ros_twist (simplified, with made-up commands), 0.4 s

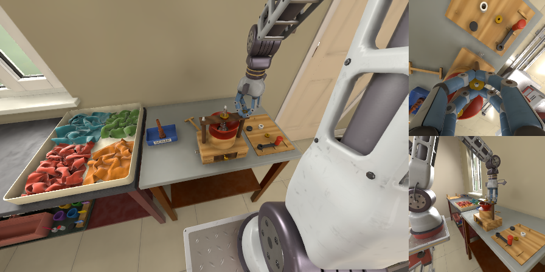R 730 -90 226, 0 0 -100, -82 -58 0, 0, tips 19 -9 146, 18 4 144, -18 9 146, -18 -4 145. Camera 304 174 583, 67 -14 -73, -21 -98 0

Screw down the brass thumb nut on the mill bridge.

twist: {linear: {x: 0.000, y: 0.000, z: 0.000}, angular: {x: 0.00, y: 0.00, z: 0.00}}
gripper: {position: 0.021}
thumb: {thumb_x: 0.000, thumb_y: -0.010, thumb_z: 0.002}
index: {index_x: 0.000, index_y: 0.022, index_z: 0.002}
middle: {middle_x: 0.000, middle_y: 0.013, middle_z: 0.002}
ring: {ring_x: 0.000, ring_y: -0.023, ring_z: 0.003}
